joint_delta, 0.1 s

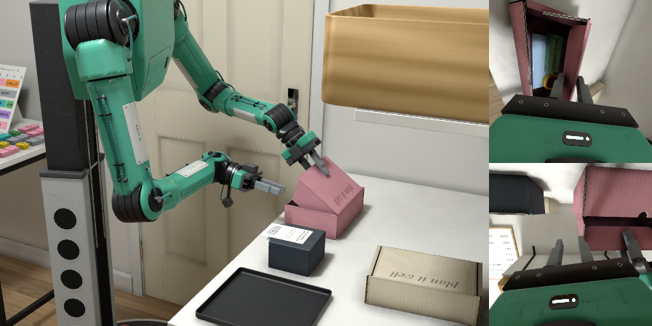R joints 11 8 -74 91 -67 -89 81, 463 4 124, 94 -29 -17, 26 94 -20, 30. L joints 22 34 -52 107 13 -56 -53, 580 124 131, 64 -26 -72, 67 -27 69, 26. Torso joints 830. Base. Camera 546 -1505 749, -11 93 -34, 99 12 1

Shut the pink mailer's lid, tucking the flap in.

R500536503550530500397500 L438501515483403605536498 B500500500
